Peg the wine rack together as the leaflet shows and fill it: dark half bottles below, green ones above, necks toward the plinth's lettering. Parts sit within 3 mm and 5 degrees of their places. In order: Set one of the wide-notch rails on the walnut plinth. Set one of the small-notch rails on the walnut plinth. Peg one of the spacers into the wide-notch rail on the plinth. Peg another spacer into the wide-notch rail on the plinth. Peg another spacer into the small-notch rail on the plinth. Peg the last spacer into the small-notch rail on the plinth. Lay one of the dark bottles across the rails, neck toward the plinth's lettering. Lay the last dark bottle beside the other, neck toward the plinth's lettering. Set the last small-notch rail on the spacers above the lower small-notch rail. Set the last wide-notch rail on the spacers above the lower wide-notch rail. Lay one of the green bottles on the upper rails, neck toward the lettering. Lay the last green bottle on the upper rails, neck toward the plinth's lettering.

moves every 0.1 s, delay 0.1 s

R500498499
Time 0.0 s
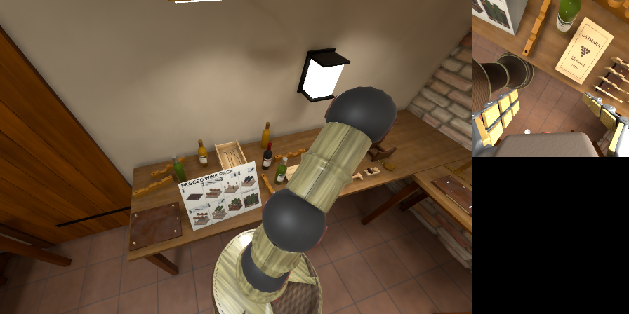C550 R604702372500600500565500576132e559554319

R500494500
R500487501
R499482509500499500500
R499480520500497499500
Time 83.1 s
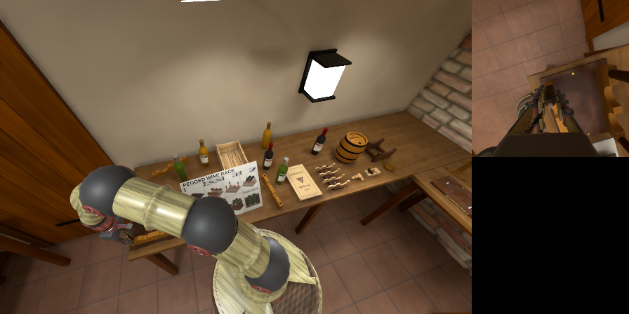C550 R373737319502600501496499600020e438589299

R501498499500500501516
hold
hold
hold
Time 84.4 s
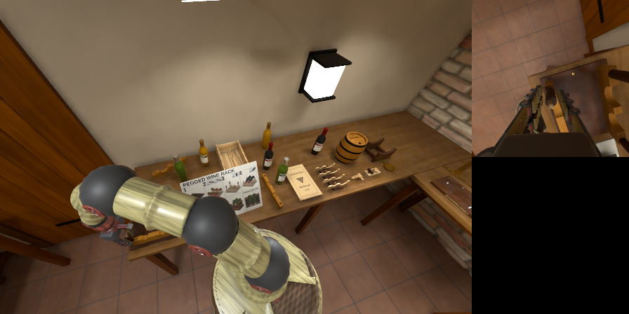C550 R373736319501600501496499600036e439588299

R509463502
R521458507
R537460514500500500509
R553464521
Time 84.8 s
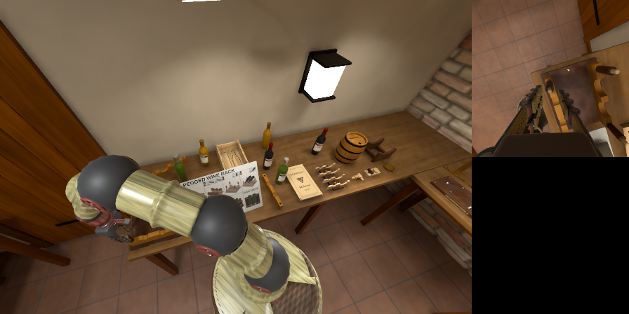C550 R376723320500600502496499600036e446577298

R564469526500500499534
R572475528499501499500
R575480529498503499540
R576484530497505500540
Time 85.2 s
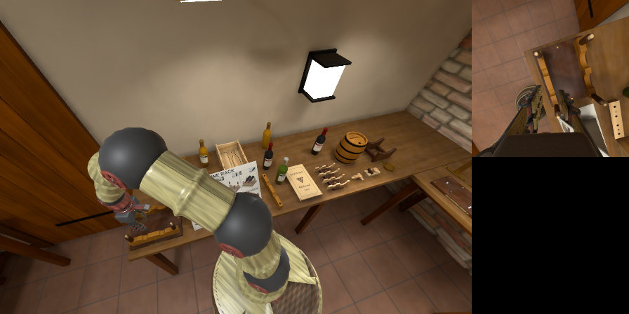C550 R400710330500600501497499600039e463562302

R577488530496508501534
R578491530495511503500
R578492530493513505500
R578494530493515507500
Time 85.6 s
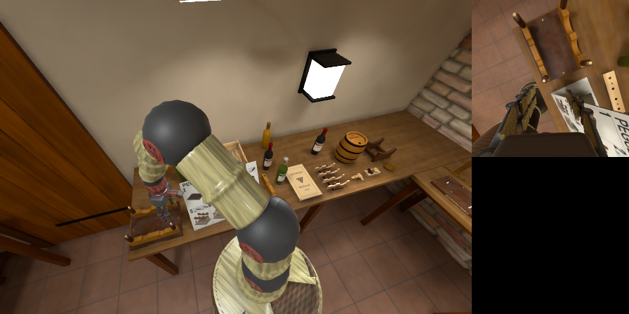C550 R430705342496600495507505600072e483553307

R577495530494516508500
R576497529496516508500
R575498529497516509500
R574501528498516509500
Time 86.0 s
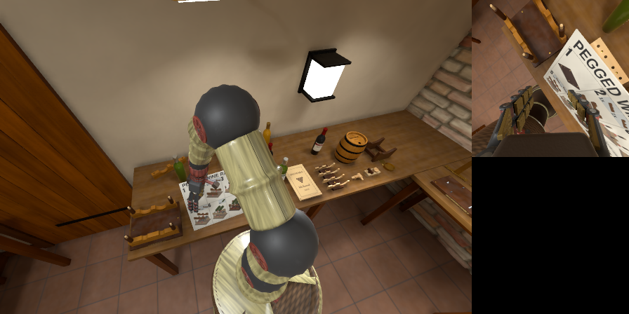C550 R460703354482598489527516595080e502549311

R573502528499516509500
R573503528501516509500
R573505528502516509500
R574506529504516509500
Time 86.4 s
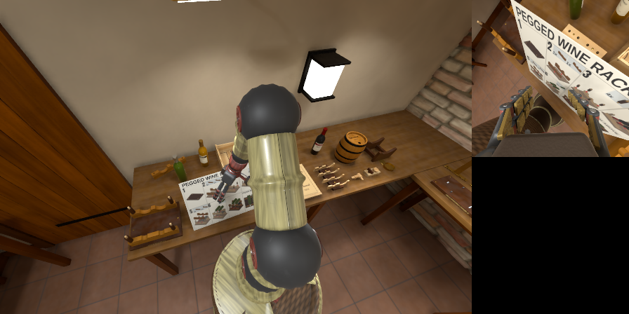C550 R490704366465593492544524586080e519552315

R576507529505517509500
R577508529507517508500
R577509530508517507500
R576509531509517507500
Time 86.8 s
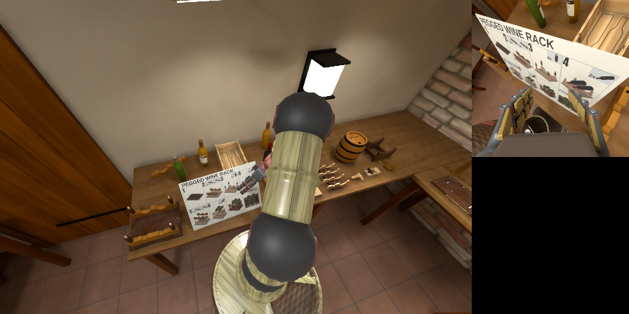C550 R520707378451587507559527576080e537558320

R576509531509517506500
R577508532510517505500
R577507532511517504500
R577506533512517502500
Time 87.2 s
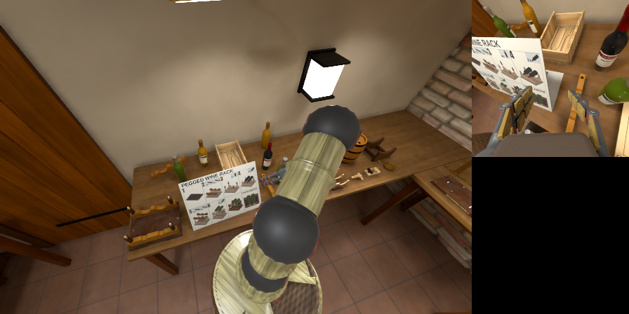C550 R551711392447580529573525563080e555569324

R577505533512517501500
R576504534512518500500
R576503535512518500500
R576502537512518499500
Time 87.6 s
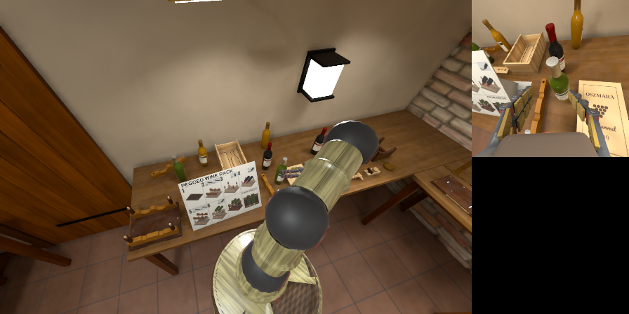C550 R581713406454571553585520549080e570580325

R576502539512518497500
R574503541511518496500e525531510
R572504542511519496500
R570506546510518495500
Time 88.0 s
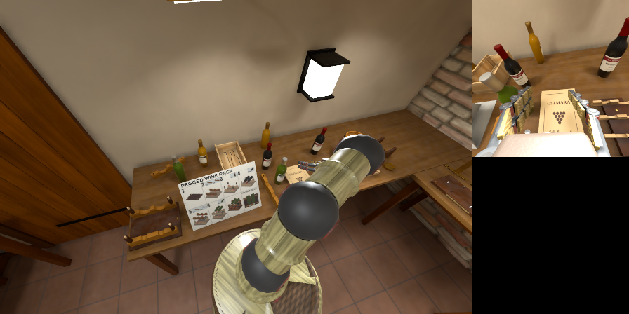C550 R611714422469562572595512530080e581592327

R566508549509517494500
R558510551508515494500
R549514550506512496500
R537516548504509497500
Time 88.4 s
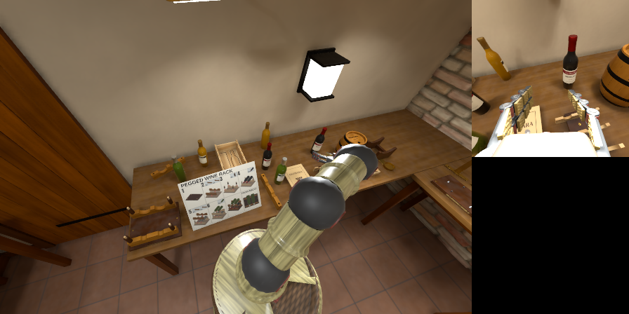C550 R638718442490554584599504509080e588608334

R526517545503506497500
R515516538
R507514532501503498500
R502511524501502499500
